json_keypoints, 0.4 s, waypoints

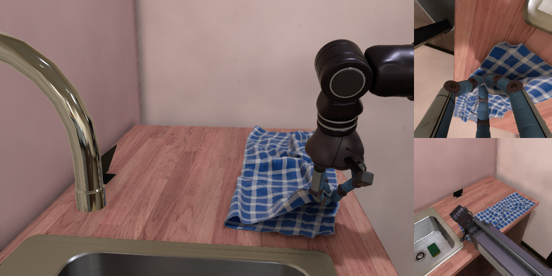R 302 -380 57, -30 -18 -94, 51 -86 1, 6, tips 0 -10 147, 11 7 147, -8 6 146. Camera 896 -37 369, -63 -71 -30, -75 66 -1
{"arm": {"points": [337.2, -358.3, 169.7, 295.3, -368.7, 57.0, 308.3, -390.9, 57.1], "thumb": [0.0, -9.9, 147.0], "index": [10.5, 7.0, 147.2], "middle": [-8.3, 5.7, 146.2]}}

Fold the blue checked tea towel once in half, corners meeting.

{"arm": {"points": [393.0, -342.2, 175.5, 349.0, -367.6, 66.3, 353.0, -386.6, 71.0], "thumb": [0.0, -0.8, 142.5], "index": [-0.3, 0.4, 141.0], "middle": [1.5, -1.1, 140.5]}}
